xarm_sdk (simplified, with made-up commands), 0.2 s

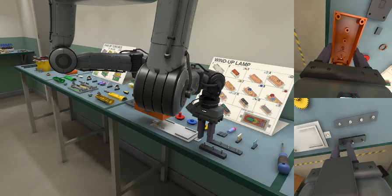R 275 -189 853, 0 0 -100, 0 -100 0, 26. L 299 99 878, 0 0 -100, 100 1 0, 65. Base. Camera -362 -514 1245, 67 66 -34, 70 -71 0
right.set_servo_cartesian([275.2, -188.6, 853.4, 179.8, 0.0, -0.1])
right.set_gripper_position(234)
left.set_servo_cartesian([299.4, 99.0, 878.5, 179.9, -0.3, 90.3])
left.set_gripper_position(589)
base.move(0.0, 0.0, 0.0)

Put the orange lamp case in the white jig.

right.set_servo_cartesian([275.3, -188.8, 853.5, 179.9, 0.0, -0.1])
left.set_servo_cartesian([303.7, 55.4, 877.5, 179.9, 0.0, 90.3])
left.set_gripper_position(488)
